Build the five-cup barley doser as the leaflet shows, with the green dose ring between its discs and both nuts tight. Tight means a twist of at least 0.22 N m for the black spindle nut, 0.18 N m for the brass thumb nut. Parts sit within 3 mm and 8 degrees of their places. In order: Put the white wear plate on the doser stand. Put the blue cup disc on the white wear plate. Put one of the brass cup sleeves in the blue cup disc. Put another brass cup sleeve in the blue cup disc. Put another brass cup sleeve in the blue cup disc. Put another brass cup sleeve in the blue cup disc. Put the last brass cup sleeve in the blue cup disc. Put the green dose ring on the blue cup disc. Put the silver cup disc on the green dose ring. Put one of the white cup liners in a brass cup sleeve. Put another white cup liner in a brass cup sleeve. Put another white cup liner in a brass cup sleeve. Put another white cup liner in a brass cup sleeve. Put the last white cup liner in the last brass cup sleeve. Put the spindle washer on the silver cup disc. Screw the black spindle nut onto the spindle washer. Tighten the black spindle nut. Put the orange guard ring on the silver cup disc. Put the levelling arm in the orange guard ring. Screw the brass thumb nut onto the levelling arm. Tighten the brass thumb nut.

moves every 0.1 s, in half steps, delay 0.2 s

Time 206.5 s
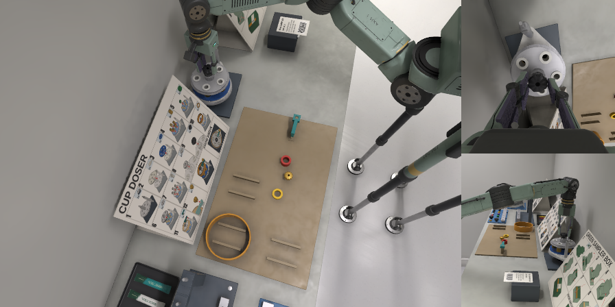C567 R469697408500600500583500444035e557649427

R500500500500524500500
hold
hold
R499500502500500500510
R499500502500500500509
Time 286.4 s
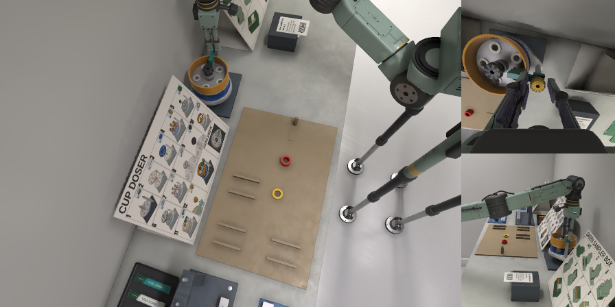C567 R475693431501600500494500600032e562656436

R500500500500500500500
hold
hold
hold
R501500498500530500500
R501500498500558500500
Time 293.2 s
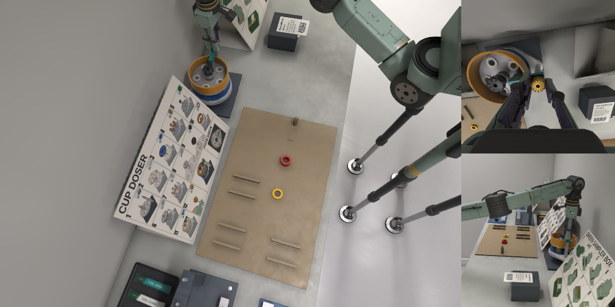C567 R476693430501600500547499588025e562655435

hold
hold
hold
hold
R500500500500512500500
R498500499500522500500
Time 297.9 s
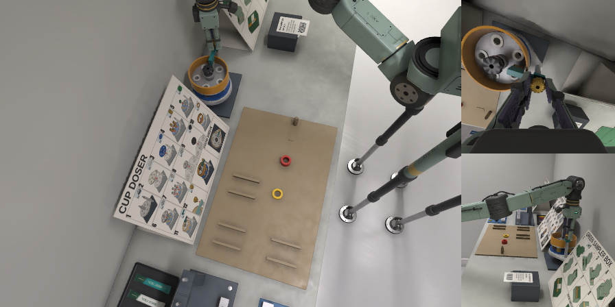C567 R475693431501600501495500600025e561656436

R501498498500570500500
R499498497500568500500e504492498
R499498497500550500500
R498500499500534500500
R497500501500526500500
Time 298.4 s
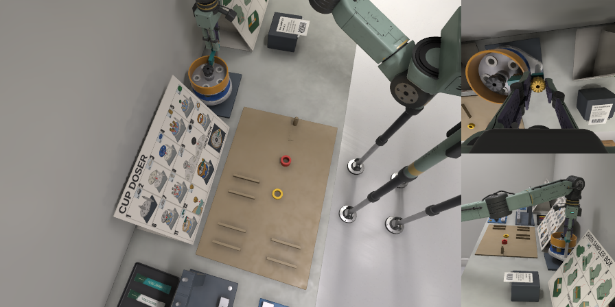C567 R476693430501600500546499589025e562655435

R500500500500498500500
hold
hold
hold
hold
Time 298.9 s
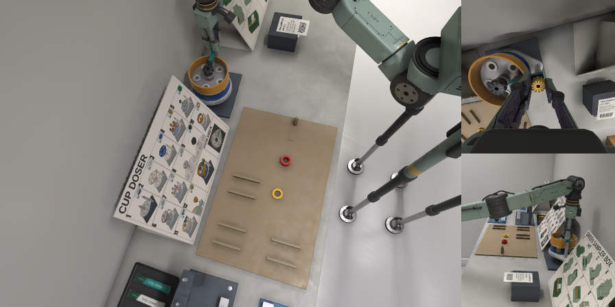C567 R476693430502600500549499587025e562655435

R500500500500510500500
R500500500500522500500
R500500500500530500500
R500500500500530500500
R500500500500530500500
R500500500500526500500e501492498
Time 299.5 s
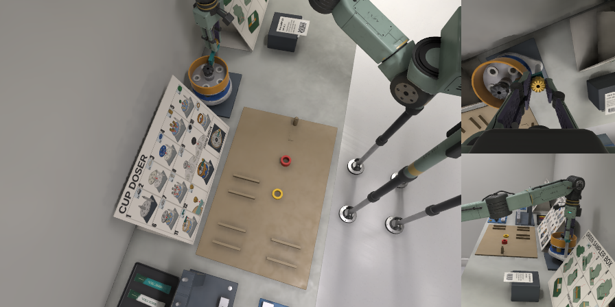C567 R476693430502600500561499579026e562656435

R500500500500518500500
hold
hold
R501500498501508498500
R501500498501518498500
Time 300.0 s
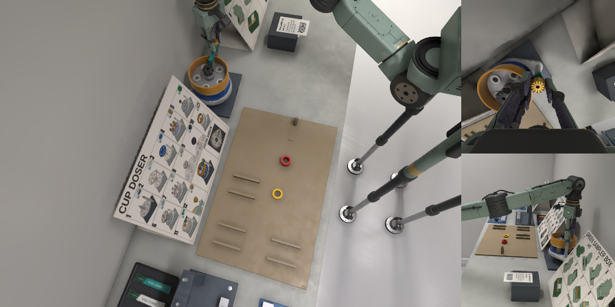C567 R475693431501600499573500568025e562655435

R499500497500524500500
R499500497500524500500
R499500497500516500500
hold
hold
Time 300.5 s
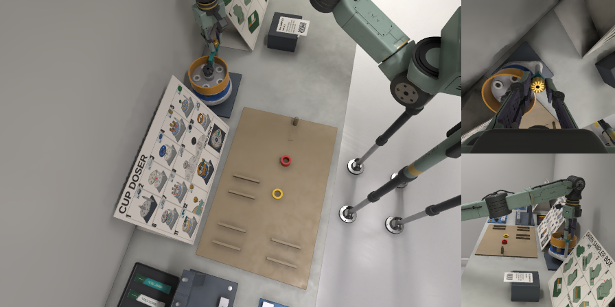C567 R475693431501600499584499555025e562655435

R501500498500510500500
R501500498500520500500
R499500497500524500500
R499500497500522500500
R500500500500514500500
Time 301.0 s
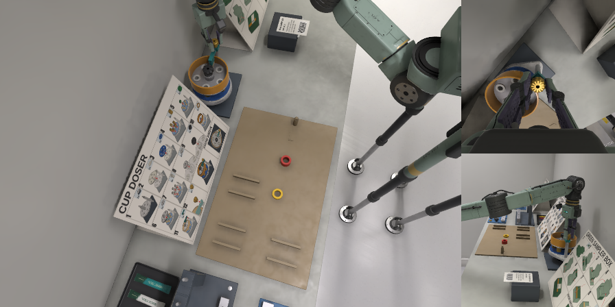C567 R475693431501600499590499545025e562655435

R500500500
hold
hold
R500500500500500500510
hold
hold
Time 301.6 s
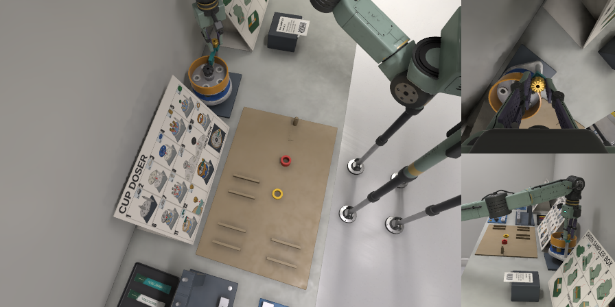C567 R475693430501600499592499539025e562655436

hold
hold
hold
R500500500500478500500e499494497
R500500500500434500500
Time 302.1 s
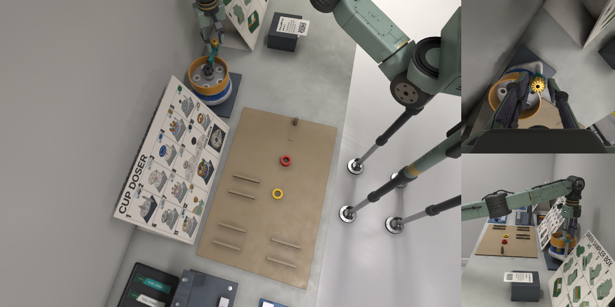C567 R475693430501600499592499539035e562655436

R500498500500404500500
R499500502500394500500e497506501
R499502502500392500500
R500500500500394500500
R500500500500418500481e497502501
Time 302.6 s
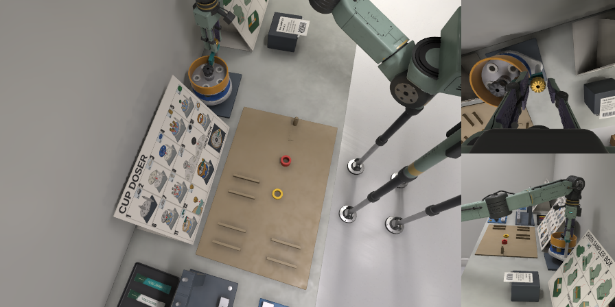C567 R475693431501600500543499590035e562655435

R500500500501460498500
hold
hold
hold
hold
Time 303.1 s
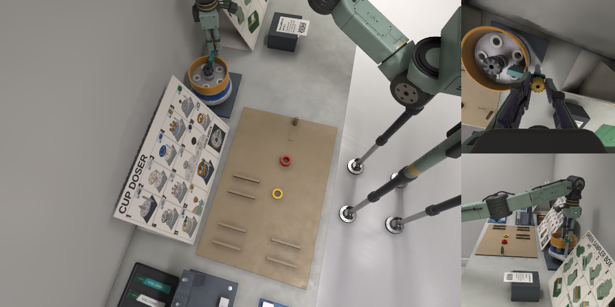C567 R475693431502600501497499600026e561656435

hold
hold
R500500500500528500500
R500500500500556500500
R501500498500568500500e503494499
R501500498500568500500
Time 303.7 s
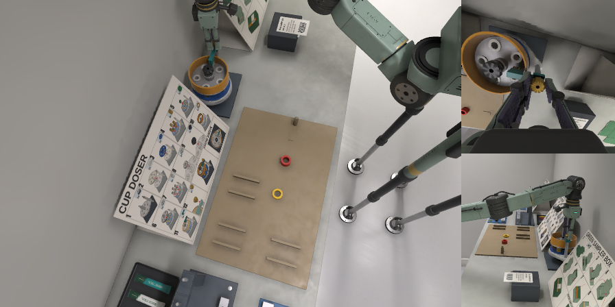C567 R475693431502600501510499599026e561656435

R501500498500550500500
R500500500500534500500
R499500502500526500500
R500500500500496500500
hold
